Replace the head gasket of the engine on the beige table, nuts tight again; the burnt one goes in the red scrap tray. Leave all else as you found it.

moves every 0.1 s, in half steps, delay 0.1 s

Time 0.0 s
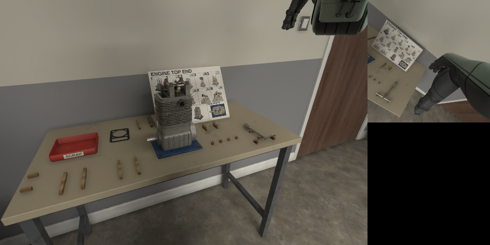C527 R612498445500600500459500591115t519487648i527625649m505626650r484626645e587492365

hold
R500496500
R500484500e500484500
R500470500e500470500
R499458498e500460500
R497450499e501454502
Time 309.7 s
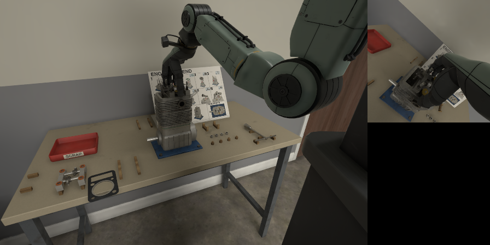C527 R492552423500600500451500587081t519506649i527607650m505604650r484605645e554525331

Rt500504500m500495500r500495500
Rt500499500m500495500r500495500
Rt500505500i500497500m500498500r500499500
Rt501520499i500488500m500495499r500497500
Rt502535495i500481499m500491498r500496500
Rt503539494i500479499m500489498r500494500
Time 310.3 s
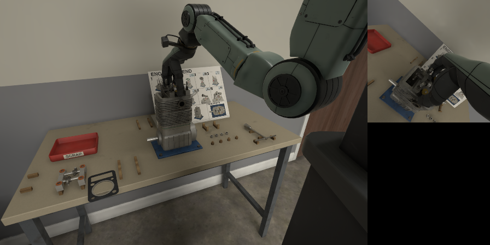C527 R492552423500600500451500587075t519509649i527606650m505600650r484599645e554525331

Rt502540493i500477499m500487498
Rt502540493m500486498
hold
Rr501494499
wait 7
R500494500
R500490500501500497500
R500484500
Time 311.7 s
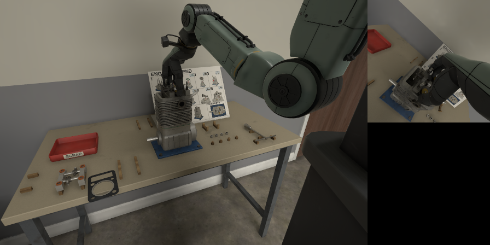C527 R492552423500600500451500587071t520512649i527605650m505599650r484598645e554525331

R500480500t501540491i500476497m500486497r500494500
R500472500
R500464500
R502460499
R502446499
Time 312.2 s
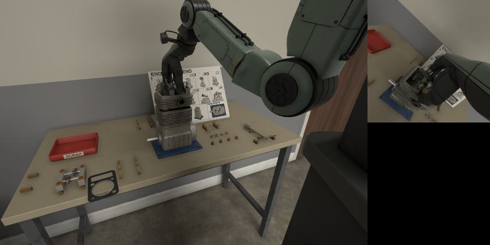C527 R491549423501600500451501587070t520511649i526605650m506597650r483598646e553524332

R502442499
R502448499
R501452497
R500450500
R502452499
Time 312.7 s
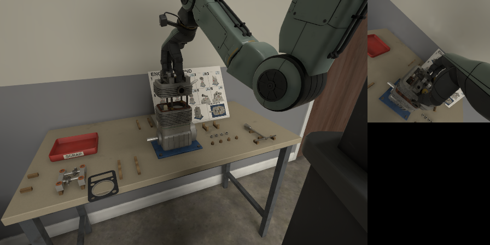C527 R492539423501600500451500587071t520511649i526605650m507597650r483598646e550523337

R501452497
R501452497
R501454497
R502454499
R501458497
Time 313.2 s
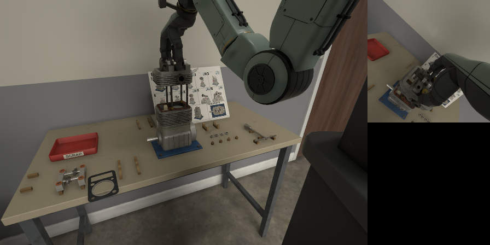C527 R491528423501600500451500587072t520510649i526605650m507597650r483598646e547522342

R501470497
hold
hold
hold
hold
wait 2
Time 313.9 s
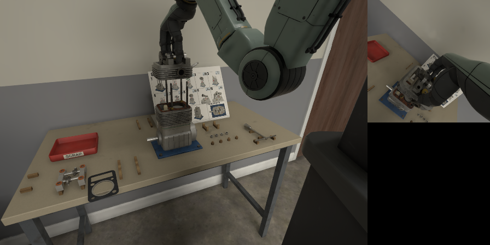C527 R492523423501600500451500587072t520510649i526605650m507597650r483598646e546521344

R503488497
hold
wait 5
R490488493
R480486489
R463482481
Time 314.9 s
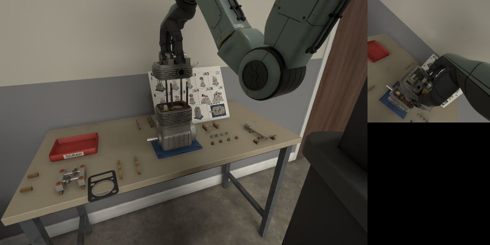C527 R491522423501600500451501587072t520510649i526605650m507597650r483598646e545521344

R449480474
R436482463500498500500
R425484454
R421486449
R420488448501500502500
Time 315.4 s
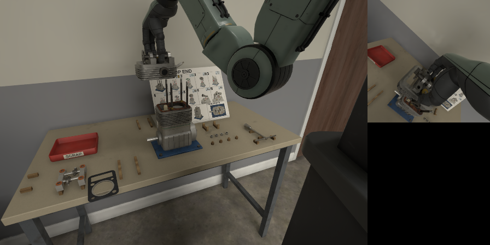C527 R475521415501600500450501587072t520510649i526605650m507597650r483598646e538520344

R423492449
R431502452
R444516457
R455528461
R470544465
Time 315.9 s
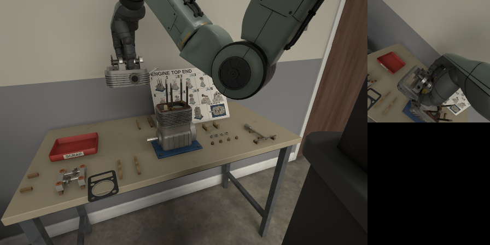C527 R456523402501600500450501587072t520510649i526605650m507597650r483598646e530518339

R481558471
R491572475
R499580477
R503584477
R504584479
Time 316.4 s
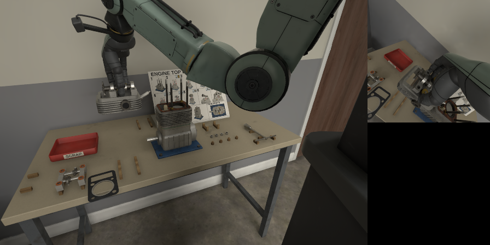C527 R449544394501600500450501587072t520510649i526605650m507597650r483598646e537521332

R502584480
R502584480
R503582481
R504576483
R502568484
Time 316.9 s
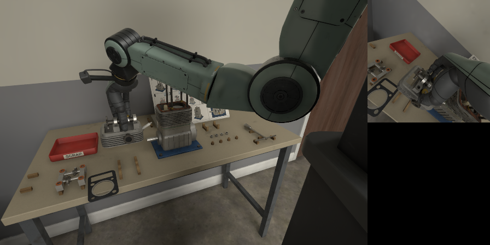C527 R449571388501600500450501587072t520510649i526605650m507597650r483598646e544524327

R501558487
R501548488
R503538492
R502526495
R501516497
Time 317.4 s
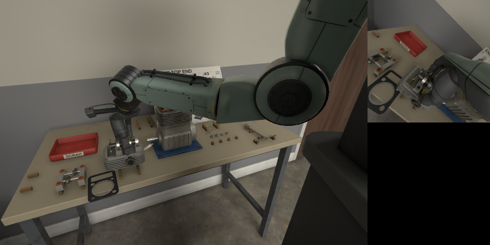C527 R449589385501600500450501587072t520510649i526605650m507596650r483598646e546524325

R501508497
R502504499
R502500499
R502496499
hold
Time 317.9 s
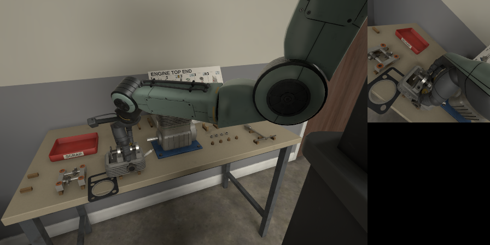C527 R449595384500600500450500587072t520510649i526605650m507596650r483598646e545524325

hold
R502490499
hold
hold
hold
R502490499
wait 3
R502498499t501531496i500482499m499491498r501496499
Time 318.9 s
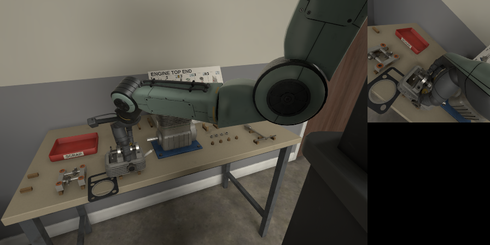C527 R449594384501600500450500587072t520510649i526605650m507596650r483598646e545524325

Rt500509500i500495500m500497500r500499500
Rt499500500i500501500m500501500r500501500
R502498499t500499500
Ri500501500m500501500r500501500
Rt500501500i500501500m500501500r500501500
Rt500498500i500503500m500504500r500504500
Rt500494499i501507500m499510499r501510500
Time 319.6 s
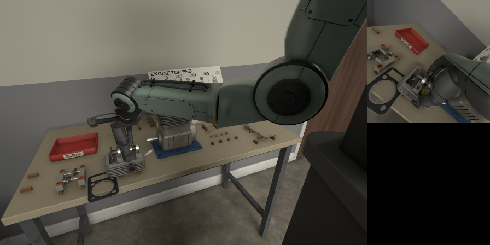C527 R449594384500600500450500587077t520507649i526607650m507598650r483600646e545524325

Rt499492499i501510500m499514499r501512500
Rt499492500i501509500m499512500r501511500
Rt499494500i501507500m499508500r500508500
hold
Rt500499500i500500501
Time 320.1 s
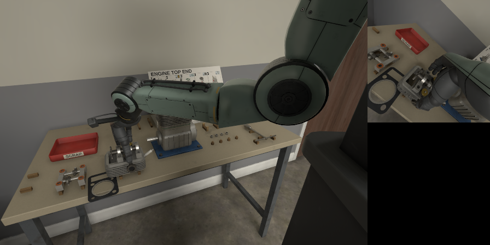C527 R449594384500600500450500587099t519498648i527619650m506613650r484613646e545524325

Ri500498500
R500496500i500497500
R500488500i500497499
R500476500
R500460500i500498500
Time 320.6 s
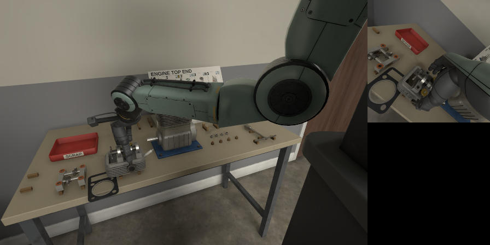C527 R449593384500600500450500587101t519496648i527618650m505616649r484616646e546524325

R502446499
R500432500
R500432500
R500458500
hold
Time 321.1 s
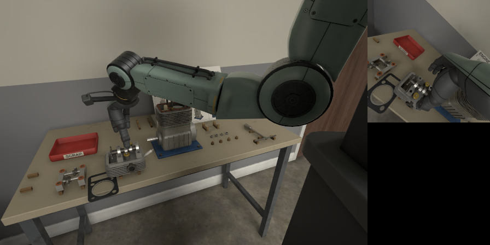C527 R449578384500600500450500587101t519496648i527616650m505616649r484616646e547524325

hold
hold
hold
hold
R499500503
R497500503
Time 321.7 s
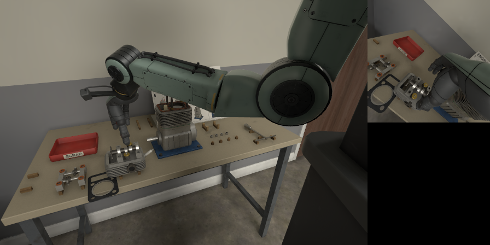C527 R449576384500600500450500587101t519496648i527616650m505616649r484616646e546524325

hold
hold
hold
hold
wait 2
R500496500
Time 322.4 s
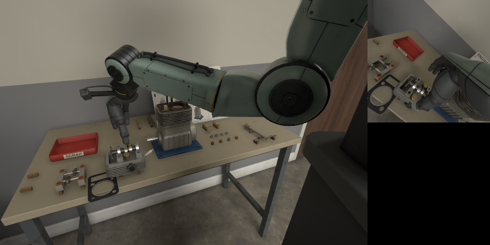C527 R449576385500600500450500587101t519496648i527616650m505616649r484616646e546524325

R500484500e500484500
R500474500e500472500
R500474500e500472500
R502486499e500486500
hold
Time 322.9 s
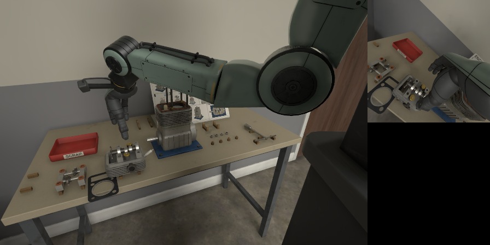C527 R449571385500600500450500587101t519496648i527616650m505616649r484616646e546520325

hold
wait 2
Ri499501500m500496500r500499500
Rt500497500i497504500m500478494r500485499
Rt500494500i494507499m501449474r500453485
Rt500492499i494507498m502447453r502438456
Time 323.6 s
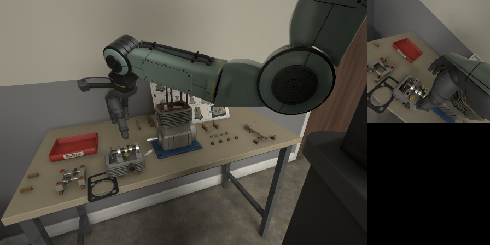C527 R449571385500600500450500587098t519496648i526618650m505608648r484612646e546519325

Rm502464453r503452440
R500500500r503480456
Ri499501500
Rm500499493r500499493
Rr500500495
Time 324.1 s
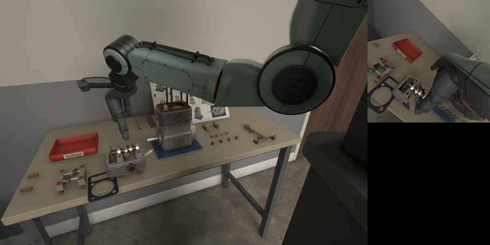C527 R449571385500600500450500587082t519488647i520625648m508553595r487548585e546519325

Rt500506501i500498500
R510490509493494494500t500509501i500495501
R523478518485486487500t500511501i500493501
R535462524480476485500t500511500i500491501
R540448526477464486500t500511500i500490501
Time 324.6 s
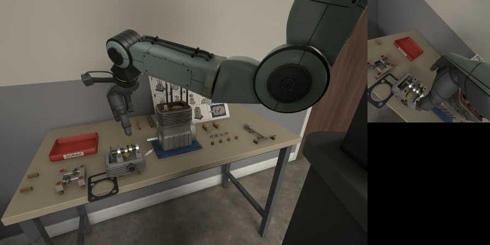C527 R452569386505600495446507584071t519496649i520620649m507553590r487548580e545519327

R544436526477456488500t500511500i500490500
R550428524479448492500t501509497i500490500
R552422523481442497500t501510490i500490498
R554418524486436502500t502511483i500489492
R555422531490432507500i501490487
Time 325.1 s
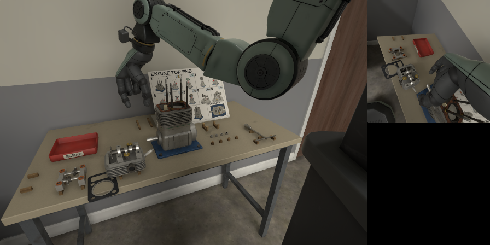C527 R465551392519597482417526549045t520514645i520604649m507553590r487548580e541517337

R550442546495432513500t501504490i502491483
R546464561499432518500t500505495i500497499
R539486575503436523500t501510496i500496507m501500497r500501497
R532500584507444525500t500501499i501499496m501500500r500501500
R527502576509456525500t500500502i501496496m501500500r500500499
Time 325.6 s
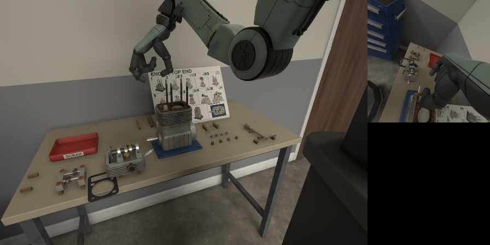C527 R478538407513599493402512488027t522526628i520592640m508553589r487548579e541512353

R520500557507468521500t500506501i502490494m500500498r500500498
R511500530506484513500t501517495i502482494m500500496r500500496
hold
R499500498t500490500i499510497m499500503r500500503
Ri498516501m499500503
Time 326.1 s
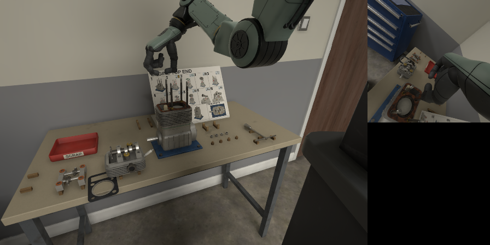C527 R481538420498600499407498463008t522537627i524575631m508553586r487549576e543509362

hold
Rm500500501r500500501
hold
R500500500500498500500
Rm500500501
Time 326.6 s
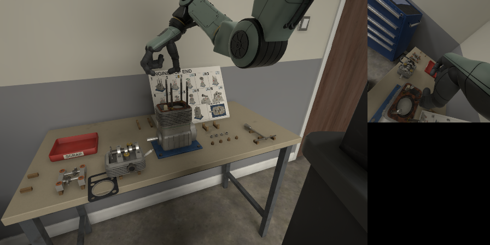C527 R481538420498600500407498464028t522524628i522589630m508552589r487549580e543509362

hold
hold
R502516499
R500536500
R500558500
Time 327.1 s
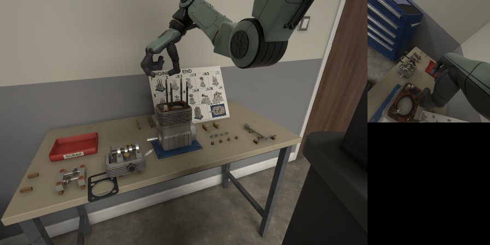C527 R481541420499600499407498463028t522524628i522589630m508552590r487549580e543509362

R500572500500500500500
R500580500
R500578500
R502568499
R502554499
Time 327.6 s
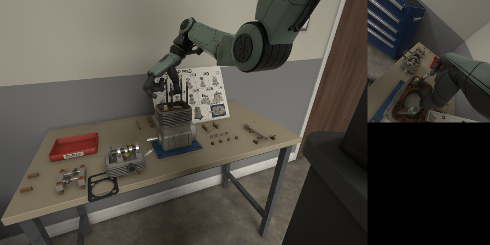C527 R481561420499600499407498463028t522524628i522589630m508552590r487549580e544510359

R500538500
R500526500
R500516500
R499510498
R500504500
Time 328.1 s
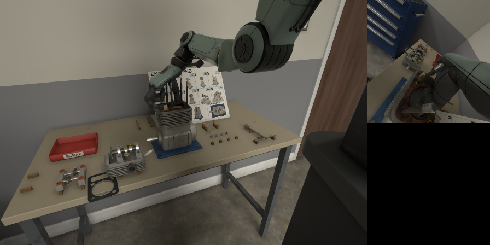C527 R481570420499600499407498463028t522524628i522589630m508552590r487549580e544511358

hold
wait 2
Rt500503500i500496500
Rt500507500i501493500
Rt500510500i501490500
Rt500501500i500500499
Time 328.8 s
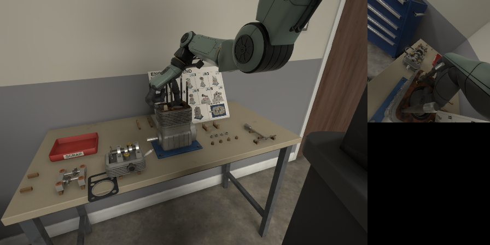C527 R482570420499600499407498463025t522525629i522585631m508552590r487549580e544511358

Rt500503499i500498498m500500499r500500499
Rt501505498i501495497m500499496r500500496
Rt501508498i501493498
Rm500500496r500500496
Rm501500496r500500497
